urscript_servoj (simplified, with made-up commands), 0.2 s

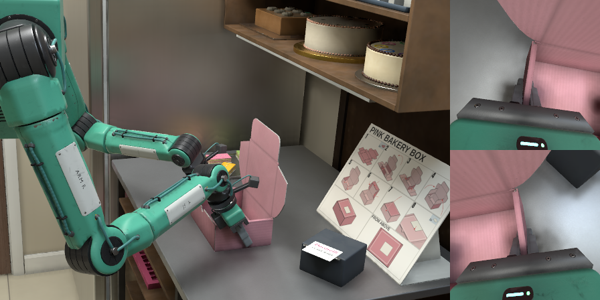R joints 17 7 -41 91 -1 -75 36, 584 -36 23, 50 6 -86, 12 -99 0, 9. L joints 14 24 -41 102 2 -75 51, 563 173 25, 53 7 -84, 12 -99 0, 10. Torso joints 836. Base. Camera 175 -1440 794, 22 91 -34, 97 -22 5
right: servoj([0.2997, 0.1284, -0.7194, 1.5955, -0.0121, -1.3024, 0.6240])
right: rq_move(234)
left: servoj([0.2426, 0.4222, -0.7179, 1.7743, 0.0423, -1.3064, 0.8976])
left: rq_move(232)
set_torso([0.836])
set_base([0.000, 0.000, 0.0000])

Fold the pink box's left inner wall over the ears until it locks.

right: servoj([0.2916, 0.1385, -0.7281, 1.6063, -0.0319, -1.2563, 0.6251])
right: rq_move(245)
left: servoj([0.2316, 0.4113, -0.7272, 1.7194, 0.0125, -1.2474, 0.9163])
left: rq_move(236)
set_torso([0.834])
